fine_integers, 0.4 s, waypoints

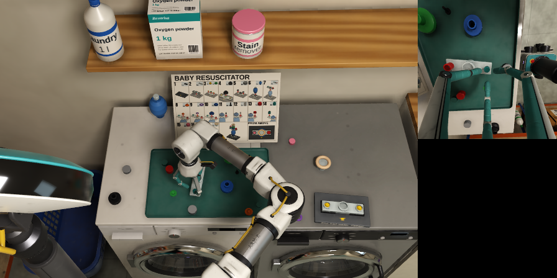R 534 -151 80, 0 0 -100, -84 54 0, 32, tips 0 -23 200, 20 11 199, -20 11 200. Base. Camera -200 -289 1564, 54 5 -84, 3 -100 -4
53444,-15079,7967,15077,-27556,62,3244,0,-2252,19954,1953,1139,19926,-1963,1147,19980,0,0,0

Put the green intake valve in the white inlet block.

54280,-6796,5096,15123,-27579,10,3262,0,-2282,19950,1958,1151,19920,-1967,1159,19975,-1,-4,-3
